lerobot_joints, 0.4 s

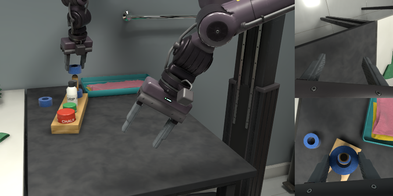R joints 78 67 -102 92 -77 -23 32, 426 -469 161, -4 -34 -94, -99 10 0, 52. L joints 78 46 -105 89 -36 -10 1, 589 155 161, 39 -30 -87, 70 -53 49, 70. Torso joints 876. Base. Camera 999 654 487, -61 -71 -35, -77 64 2
{"right_j1.pos": 78.2, "right_j2.pos": 67.5, "right_j3.pos": -102.3, "right_j4.pos": 91.8, "right_j5.pos": -77.4, "right_j6.pos": -22.6, "right_j7.pos": 32.2, "right_grip.pos": 47, "left_j1.pos": 78.3, "left_j2.pos": 45.5, "left_j3.pos": -105.2, "left_j4.pos": 89.2, "left_j5.pos": -36.4, "left_j6.pos": -9.9, "left_j7.pos": 1.3, "left_grip.pos": 63, "t1.pos": 875.9, "forward.pos": 0.0, "left.pos": 0.0, "turn_left.pos": 0.0}

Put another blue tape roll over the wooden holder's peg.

{"right_j1.pos": 76.0, "right_j2.pos": 65.8, "right_j3.pos": -104.0, "right_j4.pos": 89.4, "right_j5.pos": -73.4, "right_j6.pos": -23.0, "right_j7.pos": 31.4, "right_grip.pos": 42, "left_j1.pos": 78.3, "left_j2.pos": 45.5, "left_j3.pos": -105.1, "left_j4.pos": 89.2, "left_j5.pos": -36.4, "left_j6.pos": -9.8, "left_j7.pos": 1.3, "left_grip.pos": 63, "t1.pos": 875.7, "forward.pos": -0.1, "left.pos": 0.0, "turn_left.pos": 0.0}
